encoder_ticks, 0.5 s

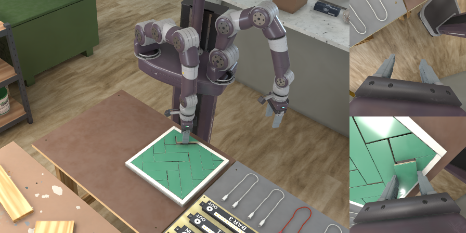R joints -59 60 3 112 2 4 -63, 240 116 50, 0 0 -100, -86 -50 0, 51. L joints 81 0 45 110 1 24 48, 107 469 212, 0 0 -100, -78 -62 0, 66. Torso joints 819. Base. Camera 1524 604 1382, -69 -29 -66, -44 90 6
1373,2732,2087,3321,2067,2097,1337,51,2965,2049,2560,3304,2054,2323,2590,66,819,0,0,2048

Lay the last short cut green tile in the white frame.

1377,2738,2091,3319,2069,2089,1331,45,2964,2049,2560,3304,2054,2323,2590,66,819,0,0,2048
